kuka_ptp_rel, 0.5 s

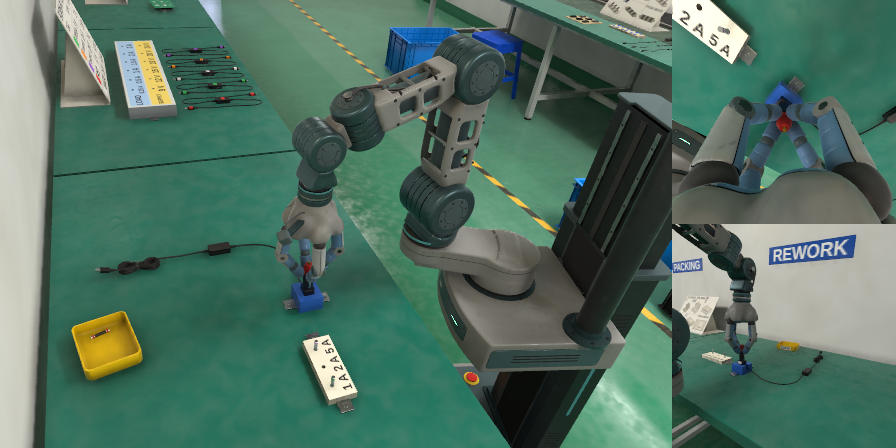R joints 14 -35 -7 125 0 62 100, 475 56 888, 0 0 -100, 20 -98 0, 15, tips 0 -17 156, 18 0 156, 0 17 157, -16 0 157. Torso joints 474. Base. Camera 565 812 1543, -14 -80 -58, -99 11 9

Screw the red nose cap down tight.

PTP_REL {A1 0.72, A2 -0.85, A3 0.48, A4 -0.45, A5 -0.42, A6 0.17, A7 4.69}
GRIP(25.7)
SET_thumb({thumb_x 0.0, thumb_y -11.6, thumb_z 3.5})
SET_index({index_x 14.7, index_y 0.0, index_z 5.4})
SET_middle({middle_x 0.0, middle_y 17.6, middle_z 5.7})
SET_ring({ring_x -16.6, ring_y 0.0, ring_z 5.6})
